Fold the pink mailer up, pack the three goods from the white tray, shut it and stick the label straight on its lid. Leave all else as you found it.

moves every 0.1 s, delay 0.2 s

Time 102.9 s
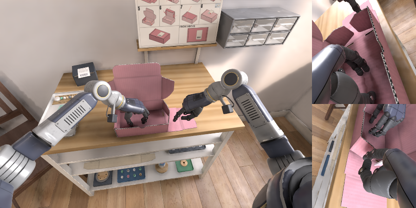C546 R534627352500600500401500513000t533578594i528610622m505540564r490538558l478537554e595608290 L479634352499600504405500469038t515480625i523428625m506427625r490460566l479461560e408593284 E486546

R475500489e494503503 Lt500499500
R481500485i501501499 L499508498
R488500487
R493500490 Li500498501
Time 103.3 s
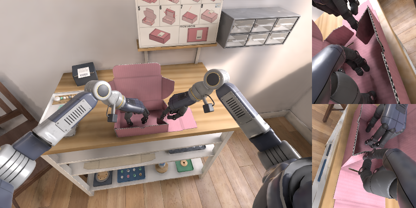C546 R520627350500600500401500513000t533578594i528609622m505540564r490538558l478537554e590607296 L479634352499600504405500469038t515480624i524428625m506427625r490460566l479461560e409593284 E486546

Lt499498500
R501500500
R509499509
R519499518
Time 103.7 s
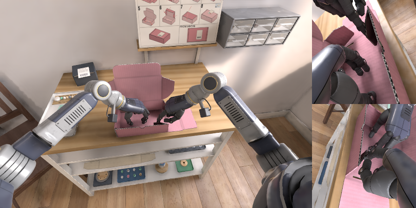C546 R518627347500600500401500513000t533578594i529610621m505540564r490538558l478537554e590608295 L479634352499600504405500469038t515480625i524428625m506427625r490460566l479461560e409593284 E486546

R530499515
R538499508
R533499508500507500500 Li500497500
R522499513500515500500e508499492
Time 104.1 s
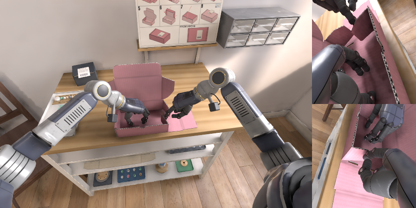C546 R531627354500600500401500513000t533578594i529610621m505540564r490538558l478537554e593606294 L479634352499600504405500469037t515480625i524428625m506427625r490460566l479461560e409593284 E486546

R512499515500518499500 Lt500498499
R506500516500518499500 Li501497501
R496500517500519500500i499500500
R486501516500518500500 Lt500497500
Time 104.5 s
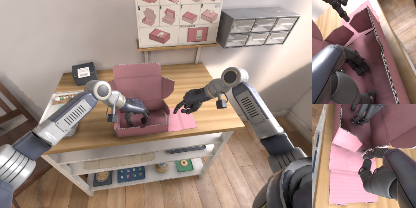C546 R538627359500600500406500534000t533578594i529610621m505540564r490538558l478537554e595606291 L479634352499600504405500469038t515480624i523427625m506427625r490460566l479461560e409593284 E486546

R476500501501511500500
R470498483
R468498484e494503503
R469500494i501500500
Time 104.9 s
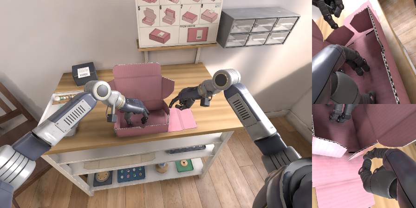C546 R530627362500600500415500553000t533578594i528610621m505540564r490538558l478537554e592608293 L479634352500600504405501469037t515480624i524428625m506427625r490460566l479461560e409593284 E486546

R473501503
R478501508500500500500i501500500 Li500496501
R485500508
R491500506
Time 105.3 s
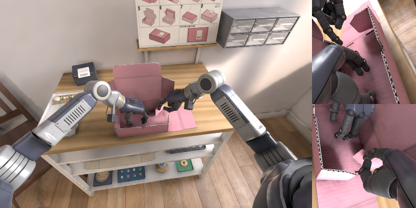C546 R518627360500600500415500553000t533578594i529609621m505540564r490538558l478537554e589608296 L479634352500600504405501469037t515479624i524427625m506427625r490460566l479461560e409593284 E486546

R497500504 Lt499498501
R501500501
R511499494
R523499487i500502500
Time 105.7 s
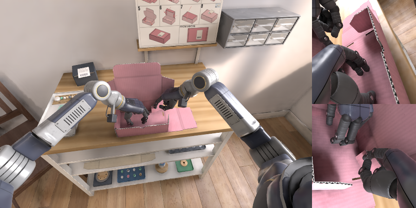C546 R514627363500600500415500553000t533578594i529609621m505540564r490538558l478537554e586607300 L479634352500600504405501469037t515479624i523427626m506427625r490460566l479461560e409594284 E486546

R534499493
R539500502499499500500e515498487
R535499505499493498500i499499500 Lt500499499i501496500
R528498503499487497500
